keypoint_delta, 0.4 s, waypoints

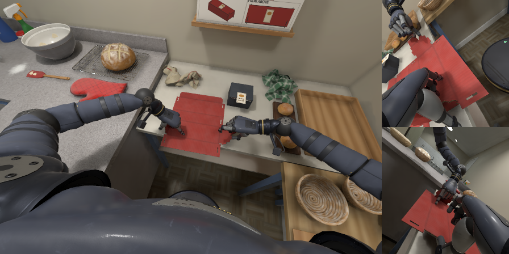R 157 570 295, -49 86 10, -85 -51 17, 36, tips 15 12 112, 15 83 114, 6 43 74, -10 40 66, -21 39 60. L -94 619 344, -9 100 2, -98 -9 20, 72, tips 15 12 123, 15 -107 123, 6 -44 74, -10 -40 66, -21 -39 59. Base. Camera 635, 0 86 51, 100 0 0

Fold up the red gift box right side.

R453483511537508491537528491t499502502m500500500r500500500l500500500 L501505500492498501501501499t500501500i501494497m500500500r500500500l501500500 B500500500
